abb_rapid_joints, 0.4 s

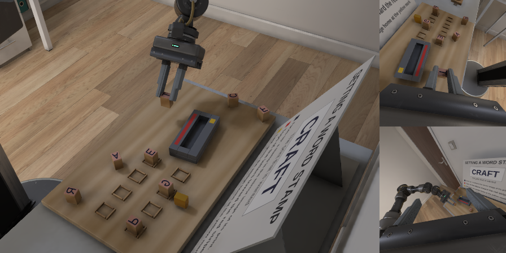R joints 169 41 -135 144 -8 -12 -12, 401 -77 478, 57 75 -33, 67 -66 -34, 110. L joints 98 47 -117 107 -30 21 -115, 504 167 93, -2 -69 -73, -100 2 1, 23. Torso joints 682. Camera 836 -460 680, -29 65 -70, 92 38 -3
T_ROB_R: MoveAbsJ [169.3,40.7,-134.9,143.9,-8.1,-12.1,-12.3], vmax, fine, tool0;
T_ROB_R: g_MoveTo 110.0;
T_ROB_L: MoveAbsJ [98.3,47.2,-117.5,107.3,-29.8,21.4,-115.3], vmax, fine, tool0;
T_ROB_L: g_MoveTo 23.0;
Set_torso [681.7];

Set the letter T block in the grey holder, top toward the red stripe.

T_ROB_R: MoveAbsJ [169.4,40.7,-134.9,143.9,-8.1,-12.1,-12.2], vmax, fine, tool0;
T_ROB_L: MoveAbsJ [97.4,34.6,-114.5,91.2,-32.0,31.4,-110.6], vmax, fine, tool0;
T_ROB_L: g_MoveTo 0.4;
